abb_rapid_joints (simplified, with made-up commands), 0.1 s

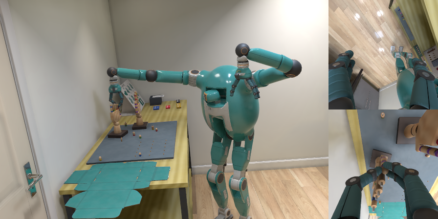R joints 88 74 -56 39 85 -105 -147, 520 -574 1075, 1 4 -100, -67 74 2, 4, tips 0 -11 144, 12 8 145, -12 13 146. L joints 95 92 -50 107 -65 113 -45, 368 348 1177, 0 0 -100, 0 -100 0, 126, tips 0 75 145, 12 -74 147, -12 -74 147. Torso joints 475. Base. Camera 1769 1133 1560, -68 -68 -26, -68 72 -11
T_ROB_R: MoveAbsJ [88.5,73.7,-55.6,38.6,85.2,-105.1,-146.7], v10, fine, tool0;
T_ROB_R: g_MoveTo 3.8;
T_ROB_R: Set_thumb [0.0,-10.5,143.7];
T_ROB_R: Set_index [11.5,7.6,145.0];
T_ROB_R: Set_middle [-11.5,13.1,146.2];
T_ROB_L: MoveAbsJ [95.0,92.3,-49.9,107.2,-64.8,112.7,-45.1], v10, fine, tool0;
T_ROB_L: g_MoveTo 126.1;
T_ROB_L: Set_thumb [0.0,75.1,145.4];
T_ROB_L: Set_index [11.5,-74.1,146.5];
T_ROB_L: Set_middle [-11.5,-74.1,146.5];
Set_torso [474.8];
Set_base [0.0,0.0,0.0];

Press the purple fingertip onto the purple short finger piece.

T_ROB_R: MoveAbsJ [88.4,73.6,-55.7,38.5,85.1,-104.9,-146.8], v10, fine, tool0;
T_ROB_R: g_MoveTo 7.5;
T_ROB_R: Set_thumb [0.0,-13.1,143.6];
T_ROB_R: Set_index [11.5,10.1,145.0];
T_ROB_R: Set_middle [-11.5,15.7,146.2];
T_ROB_L: MoveAbsJ [95.0,92.3,-49.9,107.2,-64.9,112.7,-45.2], v10, fine, tool0;
Set_base [0.1,0.1,0.0];
